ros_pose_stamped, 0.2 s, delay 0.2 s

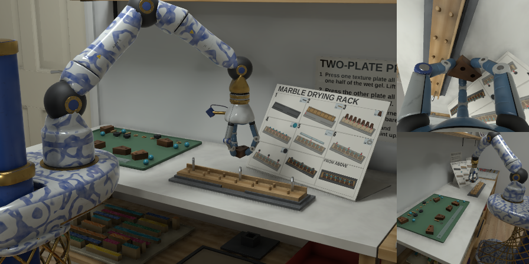R 463 -308 102, 0 0 -100, 98 -18 0, 34, tips 0 -24 145, 22 13 145, -23 13 146. Base. Camera -956 -1117 597, 80 54 -26, 56 -83 -1
pose: {position: {x: 0.4626, y: -0.3079, z: 0.1023}, orientation: {x: -0.769, y: -0.640, z: 0.001, w: 0.002}}
gripper: {position: 0.0340}
thumb: {thumb_x: 0.0000, thumb_y: -0.0238, thumb_z: 0.1454}
index: {index_x: 0.0219, index_y: 0.0126, index_z: 0.1455}
middle: {middle_x: -0.0228, middle_y: 0.0125, middle_z: 0.1461}
base: {forward: 0.0000, left: 0.0000, turn_left: 0.000}

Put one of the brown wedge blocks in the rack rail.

pose: {position: {x: 0.4256, y: -0.4206, z: 0.1017}, orientation: {x: -0.694, y: -0.720, z: 0.001, w: 0.000}}
gripper: {position: 0.0193}
thumb: {thumb_x: 0.0000, thumb_y: -0.0166, thumb_z: 0.1426}
index: {index_x: 0.0079, index_y: 0.0076, index_z: 0.1405}
middle: {middle_x: -0.0088, middle_y: 0.0066, middle_z: 0.1401}
base: {forward: 0.0002, left: 0.0002, turn_left: 0.000}
